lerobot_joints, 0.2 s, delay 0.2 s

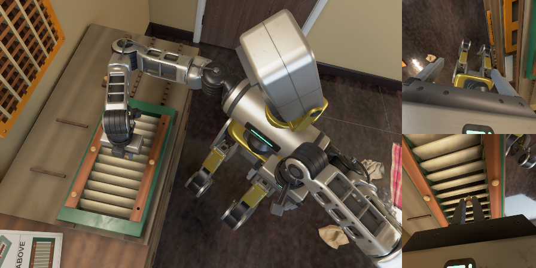R joints 76 69 -66 119 -89 103 19, 371 -297 136, 0 0 -100, -50 87 0, 16. L joints 128 37 -78 131 -45 95 -81, 216 103 285, 0 0 -100, 0 -100 0, 110. Torso joints 369. Base. Camera 527 28 950, -41 -22 -89, -65 75 12
{"right_j1.pos": 76.4, "right_j2.pos": 69.2, "right_j3.pos": -65.6, "right_j4.pos": 118.9, "right_j5.pos": -88.7, "right_j6.pos": 102.7, "right_j7.pos": 18.9, "right_grip.pos": 15, "left_j1.pos": 127.5, "left_j2.pos": 37.4, "left_j3.pos": -78.3, "left_j4.pos": 130.9, "left_j5.pos": -44.8, "left_j6.pos": 94.5, "left_j7.pos": -81.4, "left_grip.pos": 100, "t1.pos": 368.9, "forward.pos": 0.0, "left.pos": 0.0, "turn_left.pos": 0.0}

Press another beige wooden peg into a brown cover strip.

{"right_j1.pos": 81.2, "right_j2.pos": 49.1, "right_j3.pos": -71.2, "right_j4.pos": 108.1, "right_j5.pos": -92.0, "right_j6.pos": 103.2, "right_j7.pos": 27.8, "right_grip.pos": 0, "left_j1.pos": 127.4, "left_j2.pos": 37.5, "left_j3.pos": -78.4, "left_j4.pos": 131.1, "left_j5.pos": -44.9, "left_j6.pos": 94.4, "left_j7.pos": -81.3, "left_grip.pos": 100, "t1.pos": 370.1, "forward.pos": 0.0, "left.pos": 0.0, "turn_left.pos": 0.0}
